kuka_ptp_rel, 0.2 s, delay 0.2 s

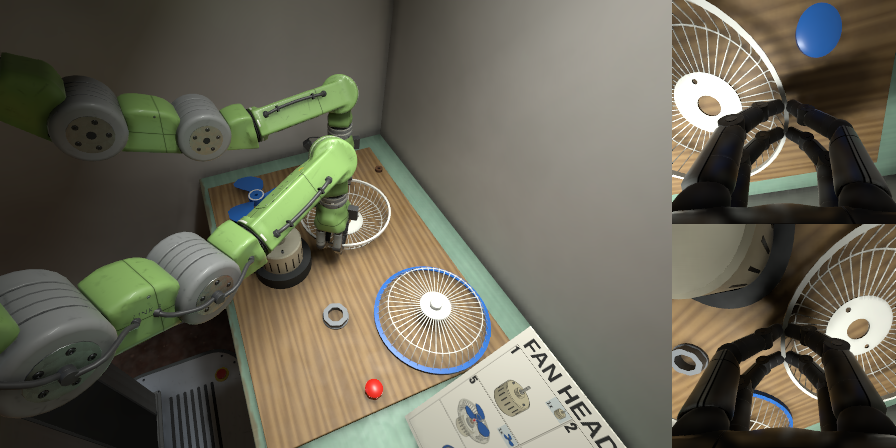R joints -32 31 18 48 141 118 118, 545 95 839, 0 1 -100, 58 82 1, 0, tips 19 -7 146, 18 7 146, -18 7 146, -18 -7 146. L joints 10 37 16 39 37 -113 -77, 637 294 839, 0 0 -100, 26 97 0, 0, tips 18 9 146, 18 -7 146, -18 -7 146, -18 9 147. Torso joints 737. Base. Camera 375 -378 1505, 22 60 -76, 93 -36 -1

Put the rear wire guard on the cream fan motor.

R: PTP_REL {A1 -0.03, A2 -0.25, A3 0.98, A4 0.33, A5 -0.89, A6 1.59, A7 -0.86}
R: GRIP(0.4)
L: PTP_REL {A1 -0.05, A2 -0.69, A3 1.37, A4 0.53, A5 0.92, A6 -1.73, A7 0.96}
L: SET_ring({ring_x 0.0, ring_y 0.5, ring_z 1.2})
